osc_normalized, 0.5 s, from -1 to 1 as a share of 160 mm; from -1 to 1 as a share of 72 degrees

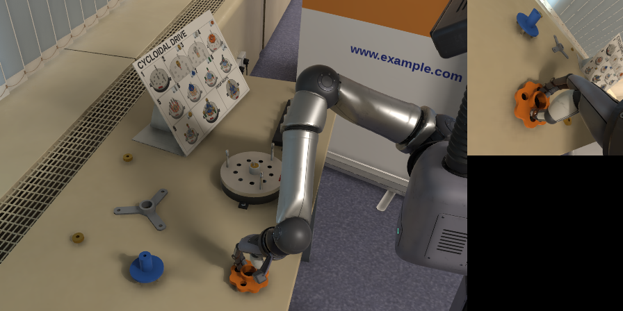R 407 71 31, 0 0 -100, 86 -50 0, 33, tips 13 16 104, 20 61 105, 5 62 105, -8 34 51. Base. Camera 228 773 903, 23 -76 -61, -96 -29 0

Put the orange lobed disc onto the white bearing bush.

[0.108, -0.473, 0.377, 0.004, -0.001, -0.180, 0.56, 0.000, 0.000, 0.000, 0.000, 0.000, 0.000, 0.000, 0.000, 0.000, 0.000, 0.006, -0.013, 0.000, 0.000, 0.000]
